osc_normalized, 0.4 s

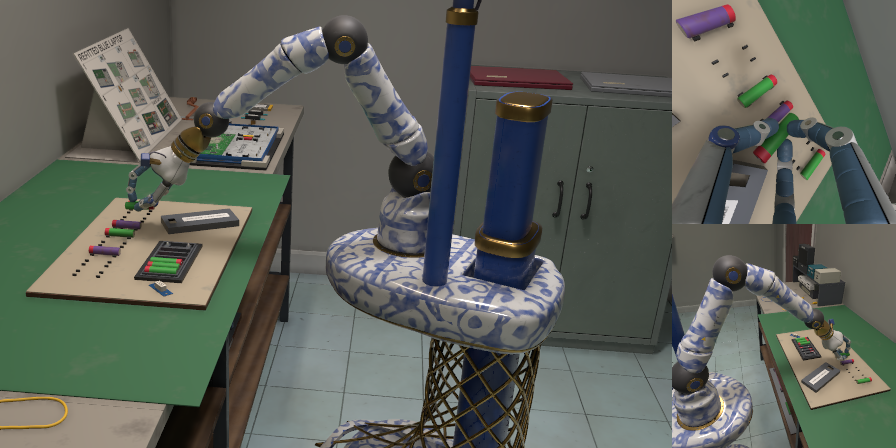R 586 295 78, 58 28 -76, 69 -67 28, 14, tips 0 -15 147, 11 6 145, -15 10 147. Base. Camera -513 1597 712, 40 -84 -37, -89 -45 5

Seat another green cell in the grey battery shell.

[-0.492, 0.323, -0.024, 0.138, 0.044, 0.005, 1.00, 0.000, 0.000, 0.000, -0.005, -0.007, -0.004, -0.010, 0.004, 0.003, 0.000, 0.000, 0.000]
